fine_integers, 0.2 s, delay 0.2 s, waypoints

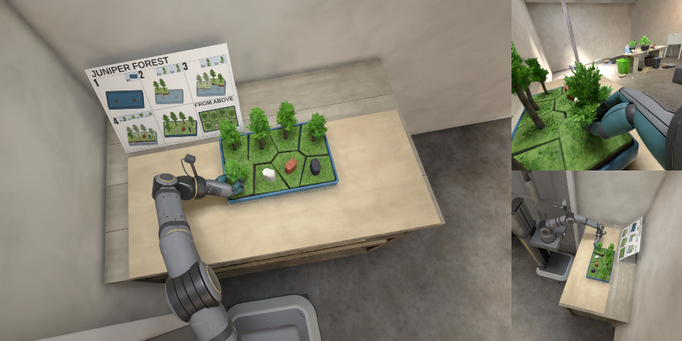R 590 -6 102, 56 -57 -60, -71 -70 0, 3, tips 13 30 105, 17 46 106, 4 45 106. Base. Camera 260 -72 961, 37 1 -93, -15 -99 -7
59018,-597,10160,23464,-9811,11685,298,1275,3019,10459,1735,4611,10596,378,4544,10551,0,0,0

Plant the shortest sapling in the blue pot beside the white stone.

59087,-755,8621,23832,-10050,11331,0,1793,4619,9894,1654,3254,10013,384,4410,10507,-13,43,1
